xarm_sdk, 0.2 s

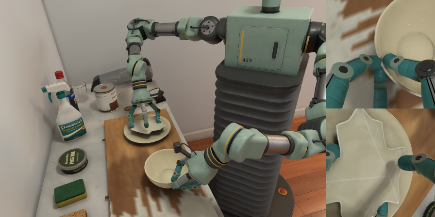R 401 -354 71, 44 39 -81, 88 -38 29, 88, tips 0 -62 146, 28 17 145, -51 33 146. L 623 -89 90, 22 -63 -74, -68 -64 35, 1, tips 0 12 146, 6 -3 146, -6 -4 146. Camera 1035 168 668, -70 -47 -54, -52 85 -8
right.set_servo_cartesian([401.4, -353.8, 70.9, 160.2, -30.5, 77.3])
right.set_gripper_position(525)
right.move_thumb(0.0, -62.2, 146.1)
right.move_index(28.3, 16.7, 144.5)
right.move_middle(-51.2, 32.5, 146.2)
left.set_servo_cartesian([623.2, -89.5, 89.9, 155.1, -34.8, -31.9])
left.set_gripper_position(6)
left.move_thumb(0.0, 12.3, 146.2)
left.move_index(5.6, -2.7, 145.9)
left.move_middle(-6.0, -3.7, 146.4)

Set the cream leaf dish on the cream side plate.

right.set_servo_cartesian([401.7, -353.8, 67.6, 160.2, -30.5, 77.3])
right.set_gripper_position(438)
right.move_thumb(0.0, -57.2, 146.1)
right.move_middle(-47.2, 26.5, 146.2)
left.set_servo_cartesian([623.2, -89.4, 90.1, 155.1, -34.9, -31.9])
left.set_gripper_position(0)
left.move_thumb(0.0, 10.3, 145.2)
left.move_index(3.6, -1.7, 144.9)
left.move_middle(-4.0, -2.7, 145.4)
